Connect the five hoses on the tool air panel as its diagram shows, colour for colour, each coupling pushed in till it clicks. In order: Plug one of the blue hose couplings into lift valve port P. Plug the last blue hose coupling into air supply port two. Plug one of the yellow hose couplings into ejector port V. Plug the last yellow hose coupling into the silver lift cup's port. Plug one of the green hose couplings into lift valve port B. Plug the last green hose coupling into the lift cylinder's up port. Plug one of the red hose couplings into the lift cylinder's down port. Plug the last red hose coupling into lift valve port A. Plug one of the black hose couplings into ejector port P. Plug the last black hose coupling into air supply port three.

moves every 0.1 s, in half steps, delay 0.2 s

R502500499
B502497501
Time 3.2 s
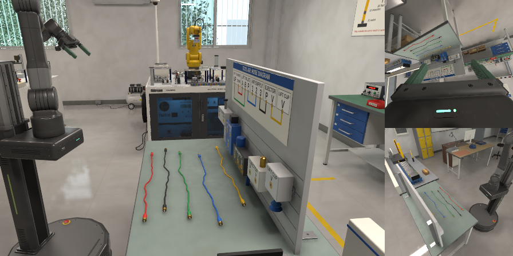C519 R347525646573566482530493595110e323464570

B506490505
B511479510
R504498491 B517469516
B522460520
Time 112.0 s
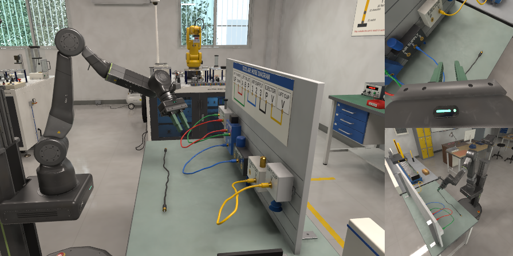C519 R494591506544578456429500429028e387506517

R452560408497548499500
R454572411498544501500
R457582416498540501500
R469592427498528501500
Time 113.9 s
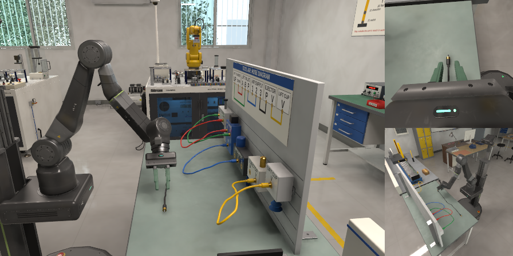C519 R475632462509577437401500485028e413517508

R506550468500508500500
R504554476500508500500
R501548487
R500532496
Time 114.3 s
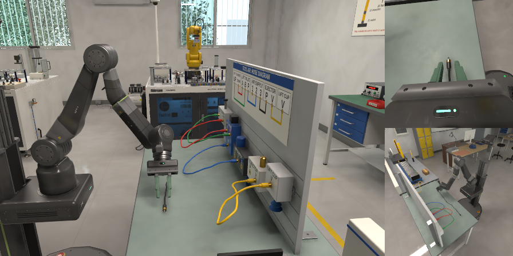C519 R477639457507577436401500490028e420521505

R497516499
hold
hold
R498500501500500500472
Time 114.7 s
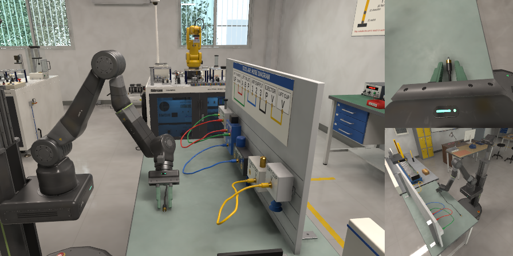C519 R477647455505577436400500491028e426526503

hold
hold
hold
hold
hold
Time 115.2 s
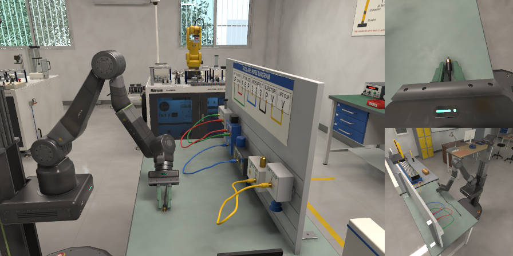C519 R477647456506577436400500491013e426526503

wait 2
R497490499
R500478500500498500500
R514454503500492500500
R528434506500484500500
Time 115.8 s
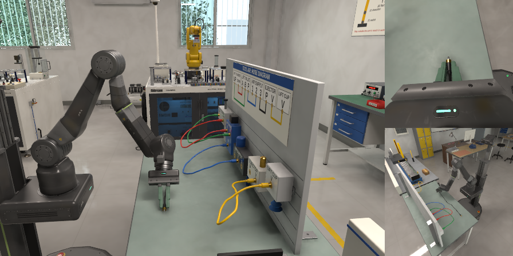C519 R477646455506577436400500491012e425525503

R544434510500464500500
R557448512502446499500
R561462514504438500500
R562468516507436503500
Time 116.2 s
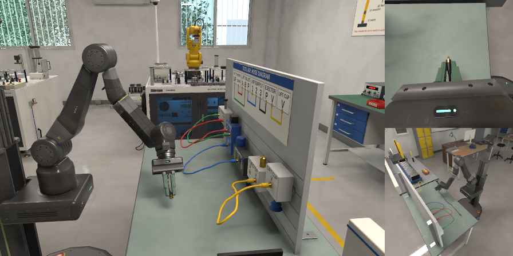C519 R485634457518577439404500472012e418520504

R558472518508436505500
R556476517509440506500
R551480518507444507500
R547484515504448507500
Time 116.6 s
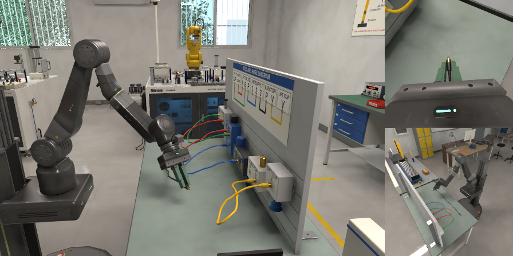C519 R498627461540581457427500432012e412516502

R545486515502450503500
R543488513502450503500
R545488515501450502500
R546488516500448500500
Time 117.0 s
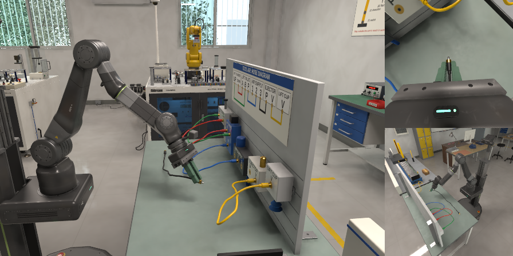C519 R508624464550583477458500409012e412516501

R551486518498446497500
R561486518499448491500
R579488517499460487500
R589488515499476484500
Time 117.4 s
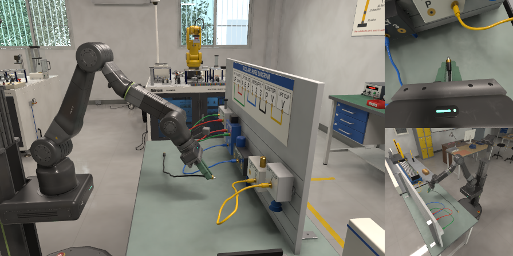C519 R518622467555583494490500401012e416519498

R580492511501490487500
R559494508
R534496505
R515498502499500498500
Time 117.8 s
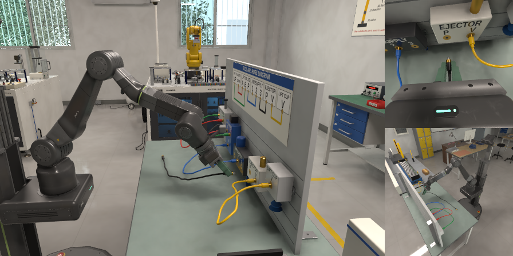C519 R537620470563577507510500400012e425525496

hold
hold
hold
hold
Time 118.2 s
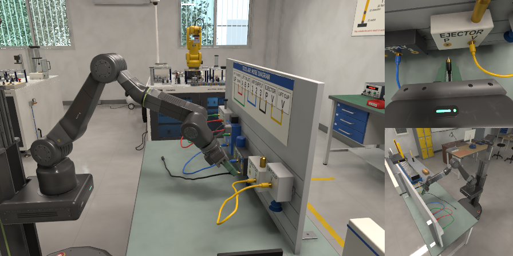C519 R541620471564577506510500400012e428528496

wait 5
R499496503
hold
hold
R497498502
hold
R498498501
R506498501
R513498501
R520498502500498500500
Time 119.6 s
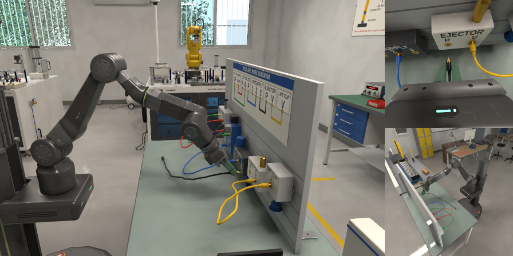C519 R541620471564577506510500400012e428528496

R523496502
R520494502
R517496501
R513498501
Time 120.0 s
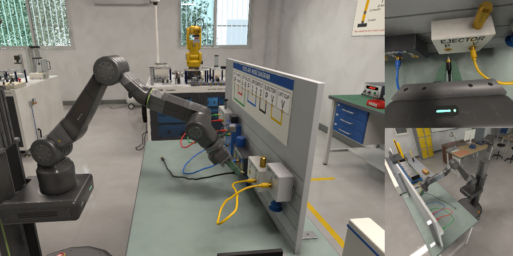C519 R545620471564577507511500401012e430530496

R511498503
R511498503
R511498503501500497500
R513498501
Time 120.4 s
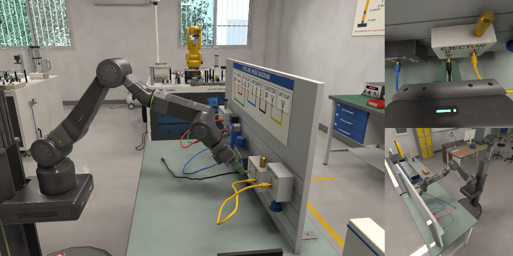C519 R548620472564577507511500401012e432532496

R515498502
R518498503500500496500
R523498502
R528498504
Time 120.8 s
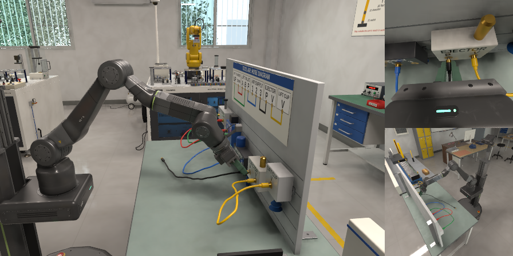C519 R550620472563577507511501401012e434534496

R533498503500500493500
R533500503
hold
R525500503
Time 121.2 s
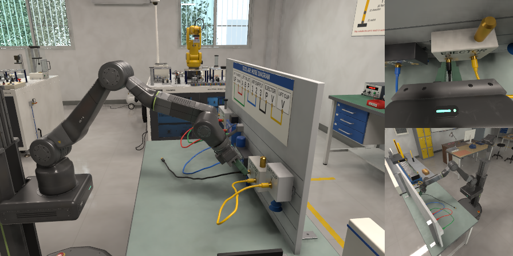C519 R551620472563577508511501401012e435535496

hold
hold
R514498503500500496500
R501496502499500498500
R494496501
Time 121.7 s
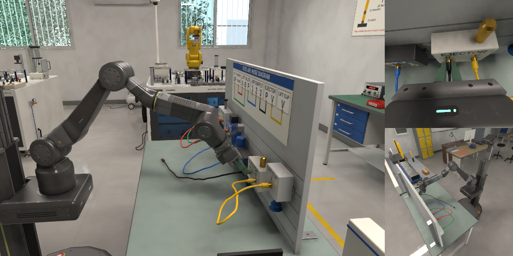C519 R551620472564577508511501401012e435535496

R491496501
R489496502
hold
hold
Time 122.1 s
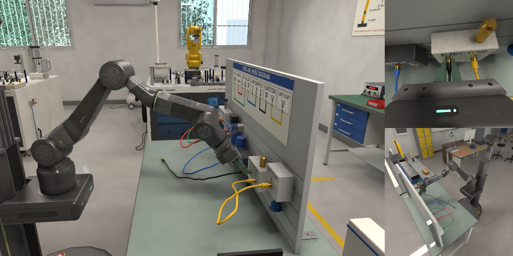C519 R551620472564577507511500401012e434534496

R496496500500500500500 B500500500
hold
hold
hold
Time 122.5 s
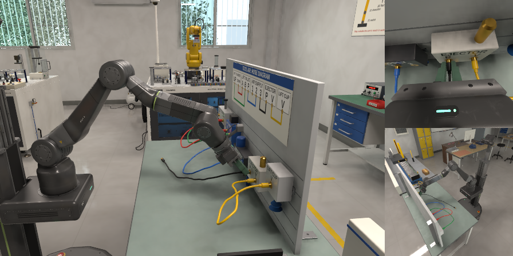C519 R551620472564576507511500401012e434534496

R498498501
hold
hold
hold
R498498501500500500516
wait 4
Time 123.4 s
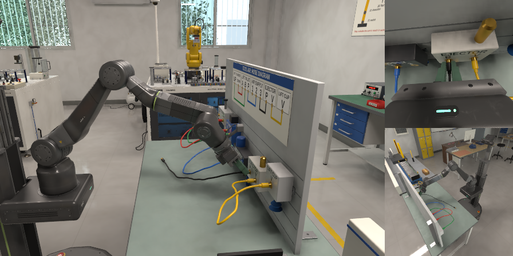C519 R551620472564576507511500401012e434534496

hold
R496496500
R484492501
R469486500
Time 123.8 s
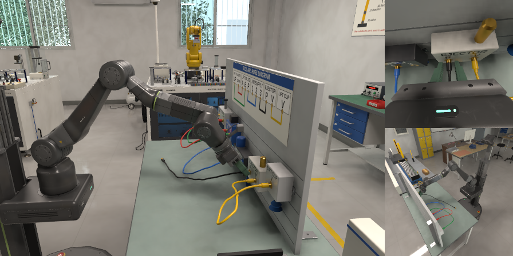C519 R551620472564576507511500401028e434534496

R445474506
R425468519498496501500
R405470545498482501500
R400480567501466502500
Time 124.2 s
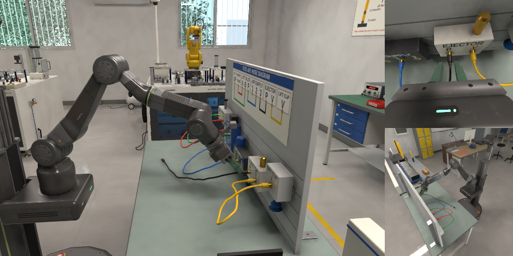C519 R543616472564576507511500401028e429529496

R408490576501450502500
R421496578501440502500
R428500578501436502500
R429502579500436500500
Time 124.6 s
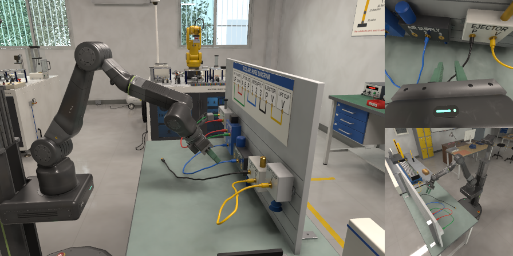C519 R523613486559577524538500407028e415518498

R429504579500436500500
R431504578501436502500
R434506579499436503500
R434508579498436501500
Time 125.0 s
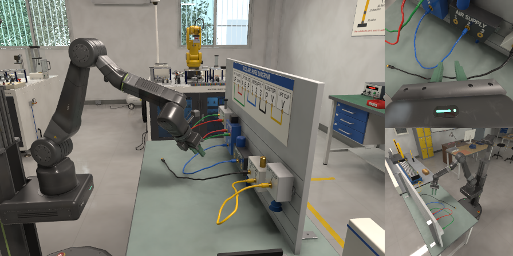C519 R510613500545577545571499430028e410515499

R432508580500436500500
R433510577501438502500
R434512576501438502500
R434514576500436500500
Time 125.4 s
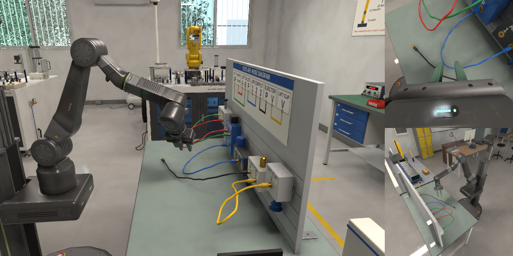C519 R494615518516577561597499475028e410515502

R433516577500438500500
R434522579498442501500
R435532585500452500500
R441542584500466500500
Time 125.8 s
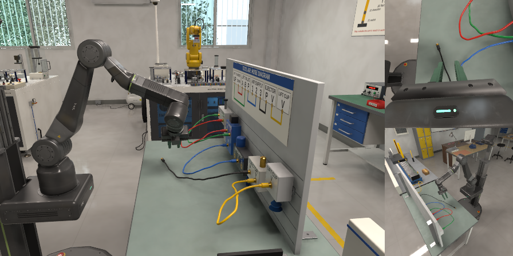C519 R479619534488578562598500520028e412516508

R455548564500484500500
R473548540500494500500
R487534520
R495516508
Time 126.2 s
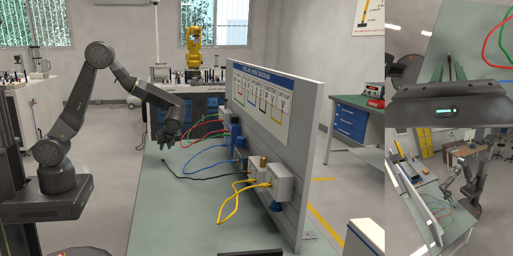C519 R469627549475578557592500540028e414518517

R497504502
R498500501
hold
hold
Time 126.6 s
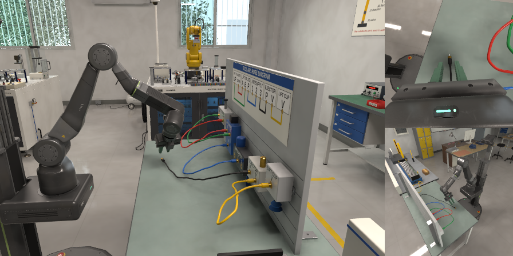C519 R467632551474578557591500541028e416519518

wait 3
R497506507
R492516514
R488536526
R487552532
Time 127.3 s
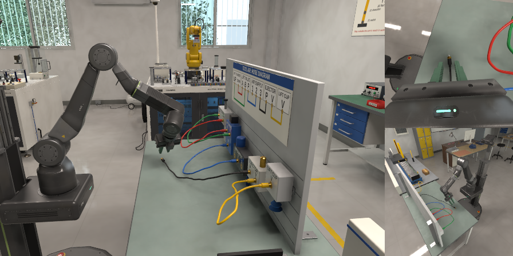C519 R467633552474578557591500541028e417519519

R490556525
R493548511
R497530502
R497514499
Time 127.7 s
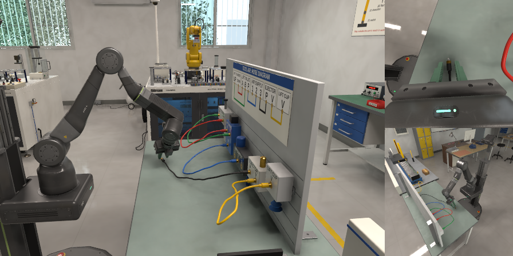C519 R465644558474578557591500541028e421523523

R497504499
hold
hold
R500500500500500500472
hold
